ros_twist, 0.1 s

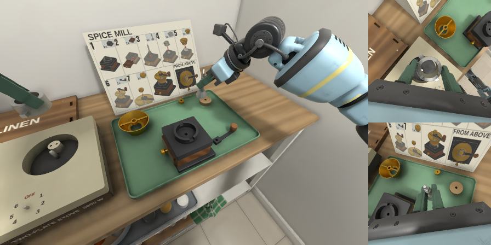R 634 -77 157, 37 54 -75, 83 -56 1, 11. L 466 309 236, 27 -20 -94, -59 -81 1, 55. Base. Head -2 46. Camera 206 -3 418, 69 -2 -72, -4 -100 0

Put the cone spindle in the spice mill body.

right_twist: {linear: {x: -0.191, y: 0.077, z: 0.063}, angular: {x: 0.00, y: 0.00, z: 0.00}}
right_gripper: {position: 0.000}
left_twist: {linear: {x: 0.000, y: 0.000, z: 0.000}, angular: {x: 0.00, y: 0.00, z: 0.00}}
left_gripper: {position: 0.046}
cmd_vel: {linear: {x: 0.000, y: 0.000}, angular: {z: 0.00}}
head: {pan: 0.00, tilt: 0.00}
